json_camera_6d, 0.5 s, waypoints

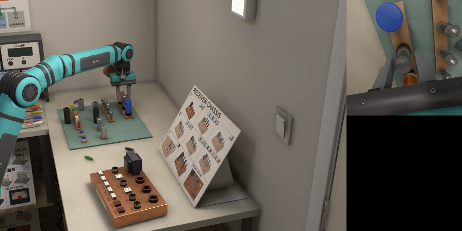R -230 -81 2239, 0 91 42, -94 14 -30, 38. Base. Camera 948, 0 -91 -42
{"arm": {"position": [-0.230, -0.081, 2.239], "rotation": [0.331, 0.401, -0.854, -0.944, 0.139, -0.301], "gripper": 0.038}, "base": [0.000, 0.000, 0.000]}

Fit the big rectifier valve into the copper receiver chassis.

{"arm": {"position": [-0.229, -0.106, 2.227], "rotation": [0.330, 0.396, -0.857, -0.944, 0.137, -0.301], "gripper": 0.022}, "base": [0.001, 0.000, 0.000]}
